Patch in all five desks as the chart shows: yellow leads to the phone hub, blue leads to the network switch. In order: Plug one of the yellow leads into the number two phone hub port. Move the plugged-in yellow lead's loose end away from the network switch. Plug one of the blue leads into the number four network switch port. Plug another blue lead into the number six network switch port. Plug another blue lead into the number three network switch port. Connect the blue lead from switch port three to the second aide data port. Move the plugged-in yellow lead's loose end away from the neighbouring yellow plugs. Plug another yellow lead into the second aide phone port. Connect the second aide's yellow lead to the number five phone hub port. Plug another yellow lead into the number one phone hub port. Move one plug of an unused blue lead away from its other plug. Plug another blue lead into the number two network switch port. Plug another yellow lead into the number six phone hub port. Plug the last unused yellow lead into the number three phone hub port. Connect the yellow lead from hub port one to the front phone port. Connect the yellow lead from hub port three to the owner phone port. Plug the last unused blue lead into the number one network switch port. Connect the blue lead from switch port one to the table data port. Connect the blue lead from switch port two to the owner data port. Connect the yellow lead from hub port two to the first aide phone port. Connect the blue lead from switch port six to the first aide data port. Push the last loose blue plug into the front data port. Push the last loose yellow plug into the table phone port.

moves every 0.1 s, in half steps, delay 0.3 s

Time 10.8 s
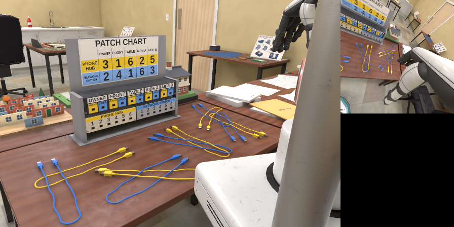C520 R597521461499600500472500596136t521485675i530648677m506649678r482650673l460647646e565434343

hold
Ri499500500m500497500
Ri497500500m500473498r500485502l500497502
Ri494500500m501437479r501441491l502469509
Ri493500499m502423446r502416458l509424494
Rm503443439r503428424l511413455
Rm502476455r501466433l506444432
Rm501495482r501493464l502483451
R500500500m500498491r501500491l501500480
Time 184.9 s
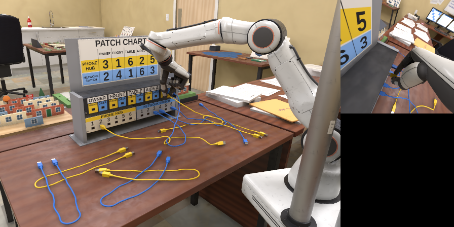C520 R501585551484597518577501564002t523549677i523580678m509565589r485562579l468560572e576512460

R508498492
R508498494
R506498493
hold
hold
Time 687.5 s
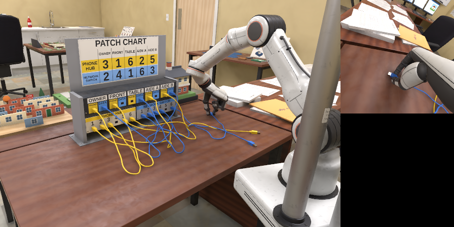C520 R559619582494598519596500528000t521550676i523580679m509562602r486557590l470556581e579509477

R499494498t504537484i507461481m500500496r500501496l500501497
R499480498t504538484i507461480m500500496r500501496l500501497
R500468500t505537485i506462482m500500496r500501496l500501497
R502474499t505530489i505469486m500500496r500501496l500501497
Rt505523492i504476490m500501496r500501496l500501497
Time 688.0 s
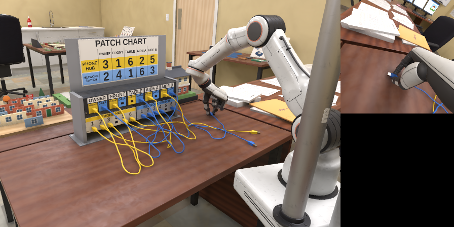C520 R559618581494598518596501527000t520551676i524579679m509562595r486558585l470558576e580509476

Rt504518494i503481493m500501496r499501497
Rm500501497r499502498l500501499
R500496498t504519494m500501499
R499482498
R498466493
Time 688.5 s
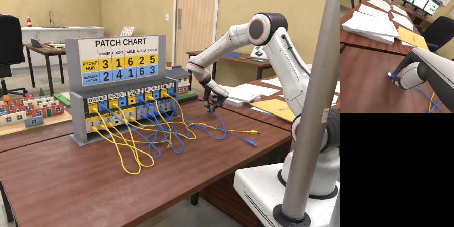C520 R559614581494598519596501527000t520550676i523579679m509563589r486559579l469559572e580508476

R495448480500498500500
R489438462500496500500
R478424447500492500500t504521493i504478492r500501500
R471420435500488500500t505525492i505475490
R462422429500484500500t505529490i505471488
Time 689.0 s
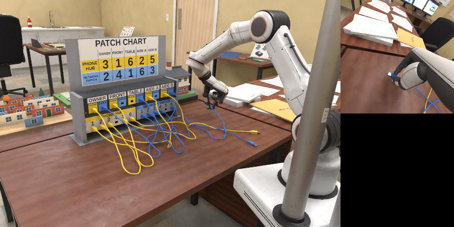C520 R557604577493598519596501529001t520550676i523579679m509564589r486560579l468560572e582503470

R453428424498484500500t505532488i505467485
R443436422499482498500t506535486i503463482
R439442421499482498500t508538484i503459479
R433452420498482500500i506460480
R427462420498480501500t509538483
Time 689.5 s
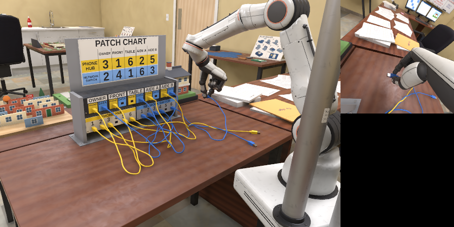C520 R547586560491598519591501541000t519552676i526580679m509564589r486561579l468560572e587493452

R422478423498482500500
R414488423498482500500
R411498426498484500500
R414502431498486501500
R425510453498490501500
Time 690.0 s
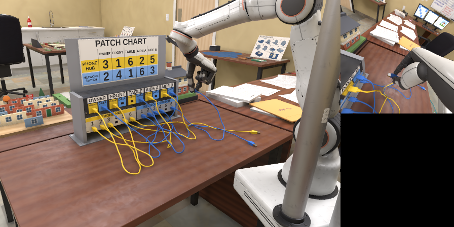C520 R527575538489598517583499556000t519551676i523580679m509564589r486561579l468560572e587490442

R441518479500494502500
R463526501t510538484
R481522510
R494512509
Rt509536485i507462482
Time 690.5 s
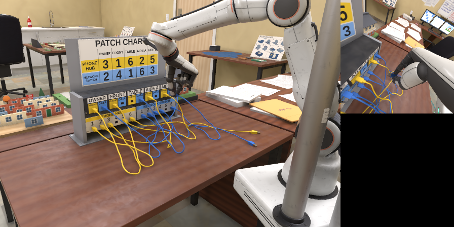C520 R507578526489598516578498563000t519551676i523580679m509564589r486561579l468560572e578493443

Rt507529489i505469486m500501499r499501499
Rt506522492i504476490m500501498r499502498l500500499
Rt504518494i503480493
Rm500499500r500501500l501500500
Rm500499501r500500501
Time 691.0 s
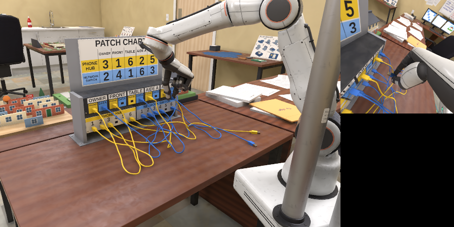C520 R505581528488598516577499563000t523551676i523580679m509565588r485561578l468560571e577494444

hold
R500500502t503517495i503481493m500500501l501499501
R488506514t503515496i503483494
R477512527501500502500t502514496i502484494
R468518537505498503500t502514496i502486495
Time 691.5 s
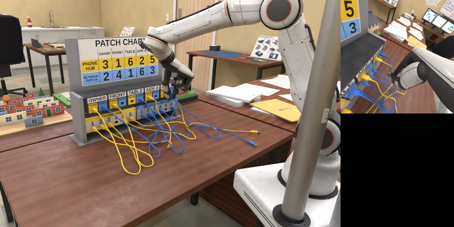C520 R505581528488598516577500563001t523550676i523580679m510564588r485562579l469560572e577494444

R467518543507498506500i503485495
R470514538t502517495i503483494
R476506529503500503500t502519494i503481493
R483500520t502520493i503479492
R490498514t502518494i503481493
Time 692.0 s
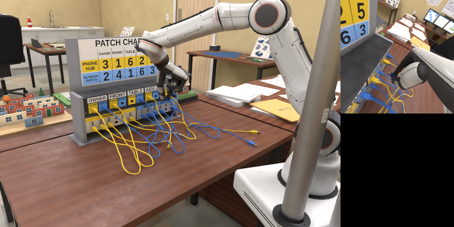C520 R496585538485597518577500564001t523550677i523580679m510564588r485562579l469559572e569499450

Rt501511497i502488496
hold
hold
hold
R500496500500494500500
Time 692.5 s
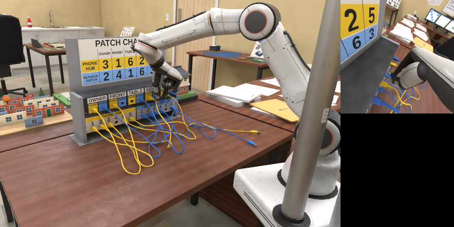C520 R493586541485597519577499564001t523550677i523580679m510564588r485562579l469559572e567502452

R498494501500490500500
R497494503500492500500
R497496505
R497498505
R499498506
